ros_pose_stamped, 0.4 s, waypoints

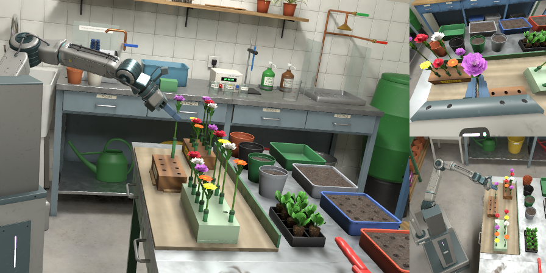R -45 -615 213, -39 -68 -62, -87 49 0, 5. Base. Camera -1358 470 637, 70 -66 -27, -65 -75 13
pose: {position: {x: -0.0447, y: -0.6153, z: 0.2127}, orientation: {x: 0.452, y: -0.778, z: 0.221, w: 0.377}}
gripper: {position: 0.0046}
base: {forward: 0.0000, left: 0.0000, turn_left: 0.000}

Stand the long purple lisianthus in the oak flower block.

pose: {position: {x: -0.0447, y: -0.6157, z: 0.1798}, orientation: {x: 0.452, y: -0.778, z: 0.221, w: 0.377}}
gripper: {position: 0.0062}
